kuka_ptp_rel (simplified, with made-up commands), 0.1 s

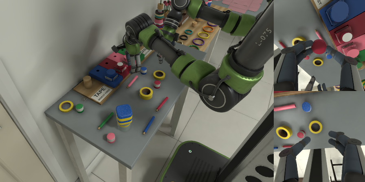R joints -12 -5 106 39 -91 106, 423 -78 112, 0 0 -100, 0 -100 0, 47, tips 0 -32 146, 12 32 146, -12 32 147. L joints -18 3 97 12 -63 161, 512 60 103, -3 2 -100, 81 -58 -3, 31, tips 0 24 144, 12 -24 146, -12 -23 146. Torso joints 803. Base. Camera 135 650 689, 35 -59 -72, -84 -53 3

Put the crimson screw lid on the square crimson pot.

R: PTP_REL {A1 -0.01, A2 -0.05, A3 0.07, A4 -0.01, A5 0.00, A6 0.01}
R: GRIP(47.4)
L: PTP_REL {A1 0.06, A2 2.83, A3 -4.16, A4 0.21, A5 1.30, A6 -0.41}
L: GRIP(15.9)
